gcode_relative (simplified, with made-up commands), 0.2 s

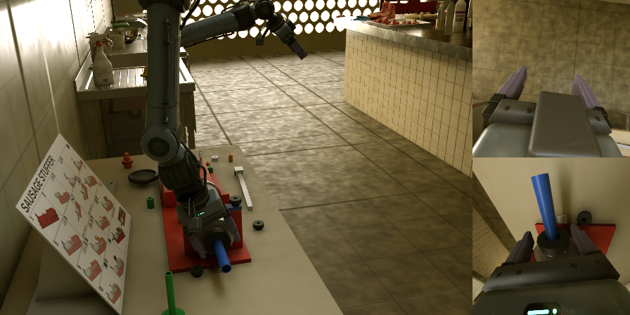R 22 -517 74, 36 11 -93, -93 0 -36, 74. L 466 274 347, 64 6 -77, -3 -99 -10, 94. Base. Camera -102 -1440 643, 17 91 -37, 98 -20 -4

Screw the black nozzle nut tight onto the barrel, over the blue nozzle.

T1 G91 G1 X-0.6 Y-1.6 Z-0.6 A0.2 B-14.5 C-0.4 S73.9
